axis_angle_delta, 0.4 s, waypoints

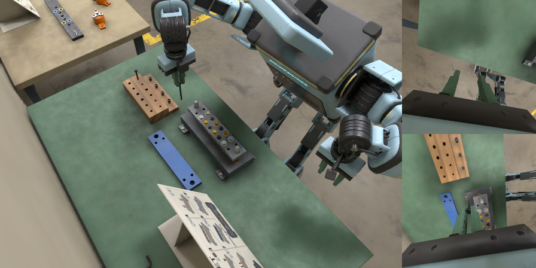R 493 -201 233, 0 -1 -100, -99 10 0, 10. L 371 333 173, 0 1 -100, 0 -100 -1, 42. Base. Camera 916 437 1028, -35 -44 -82, -76 65 -3

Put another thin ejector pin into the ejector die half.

right position: -1.2 12.5 -0.5; rotation: 0.95 -0.27 0.13 0.2; gripper: 0.0
left position: 0.0 0.0 0.0
